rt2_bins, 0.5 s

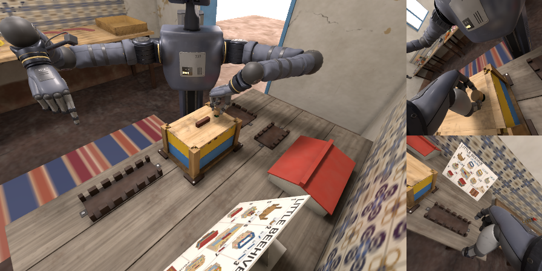R 519 -380 297, -1 0 -100, 82 57 0, 54, tips 15 0 125, 15 94 125, 6 43 74, -10 40 66, -22 39 60. L 357 95 186, 5 -9 -99, 59 80 -5, 13, tips 15 -28 124, 16 -66 125, 6 -45 63, -10 -42 56, -22 -42 51. Base. Camera 1006 -42 635, -73 9 -67, 9 100 4

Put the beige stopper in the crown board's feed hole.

0 128 128 128 128 128 128 113 128 128 128 128 128 128 128 128 128 128 128 128 128 128 128 128 128 117 128 128 128 255 128 128 128 128 128 128 128 128 128 128 128 128 128 128 128 128 128 128
